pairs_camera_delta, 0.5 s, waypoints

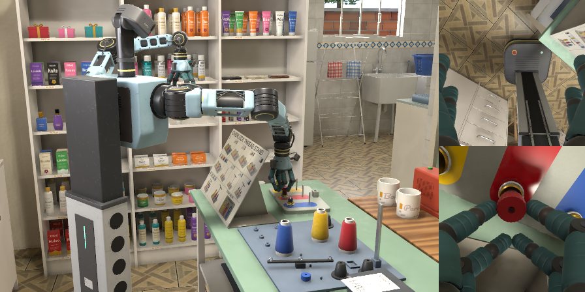R 244 166 1862, 1 97 24, 56 19 -81, 24, tips 18 -20 132, 19 20 131, -19 8 128, -19 -8 128. L -168 -246 2069, 0 97 24, 77 15 -62, 112, tips 19 66 131, 19 -66 131, -19 -66 131, -19 66 131. Base. Camera 672, -1 -97 -24

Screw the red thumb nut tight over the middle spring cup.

R: position x=+0 y=+0 z=+0 grip=+10 thumb thumb_x=+0 thumb_y=-5 thumb_z=+0 index index_x=+0 index_y=+4 index_z=+0 middle middle_x=+0 middle_y=+15 middle_z=+2 ring ring_x=+0 ring_y=-15 ring_z=+2 | L: position x=+1 y=+1 z=+0 rotation rx=+0.0 ry=+0.0 rz=-0.1 | base forward=+0 left=+0 turn_left=+0.1
